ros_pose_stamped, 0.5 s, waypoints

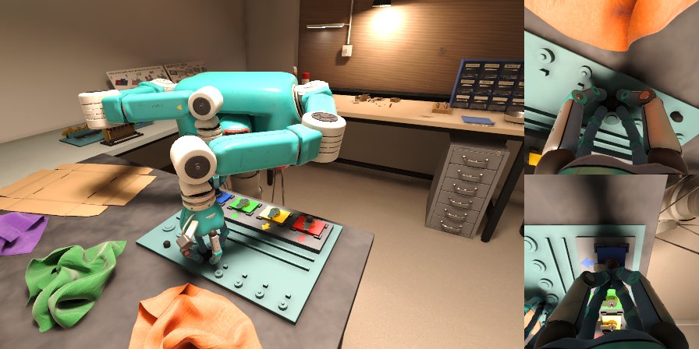R 369 40 875, 0 0 -100, -47 88 0, 0, tips 0 -6 124, 8 0 124, 0 7 123, -8 0 124. L 576 102 826, -1 0 -100, 80 -60 0, 23, tips 0 18 123, 19 0 123, 0 -18 123, -19 0 123. Base. Camera 954 319 1221, -86 -22 -46, -23 97 -3
right_pose: {position: {x: 0.3686, y: 0.0403, z: 0.8748}, orientation: {x: 0.241, y: -0.971, z: -0.001, w: 0.001}}
right_gripper: {position: 0.0000}
right_thumb: {thumb_x: 0.0000, thumb_y: -0.0063, thumb_z: 0.1236}
right_index: {index_x: 0.0075, index_y: 0.0000, index_z: 0.1239}
right_middle: {middle_x: 0.0000, middle_y: 0.0067, middle_z: 0.1235}
right_ring: {ring_x: -0.0077, ring_y: 0.0000, ring_z: 0.1237}
left_pose: {position: {x: 0.5760, y: 0.1020, z: 0.8259}, orientation: {x: -0.896, y: -0.445, z: 0.002, w: 0.001}}
left_gripper: {position: 0.0232}
left_thumb: {thumb_x: 0.0000, thumb_y: 0.0183, thumb_z: 0.1228}
left_index: {index_x: 0.0187, index_y: 0.0000, index_z: 0.1230}
left_middle: {middle_x: 0.0000, middle_y: -0.0183, middle_z: 0.1228}
left_ring: {ring_x: -0.0185, ring_y: 0.0000, ring_z: 0.1230}
base: {forward: 0.0000, left: 0.0000, turn_left: 0.000}

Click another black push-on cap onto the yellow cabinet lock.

right_pose: {position: {x: 0.3683, y: 0.0399, z: 0.8741}, orientation: {x: 0.241, y: -0.971, z: -0.001, w: 0.001}}
right_thumb: {thumb_x: 0.0000, thumb_y: -0.0021, thumb_z: 0.1215}
right_index: {index_x: 0.0010, index_y: 0.0000, index_z: 0.1206}
right_middle: {middle_x: 0.0000, middle_y: 0.0001, middle_z: 0.1198}
right_ring: {ring_x: -0.0008, ring_y: 0.0000, ring_z: 0.1200}
left_pose: {position: {x: 0.5763, y: 0.1030, z: 0.8244}, orientation: {x: -0.897, y: -0.442, z: 0.004, w: -0.001}}
left_gripper: {position: 0.0148}
left_thumb: {thumb_x: 0.0000, thumb_y: 0.0143, thumb_z: 0.1228}
left_index: {index_x: 0.0137, index_y: 0.0000, index_z: 0.1230}
left_middle: {middle_x: 0.0000, middle_y: -0.0143, middle_z: 0.1228}
left_ring: {ring_x: -0.0135, ring_y: 0.0000, ring_z: 0.1230}
base: {forward: -0.0001, left: 0.0000, turn_left: 0.000}
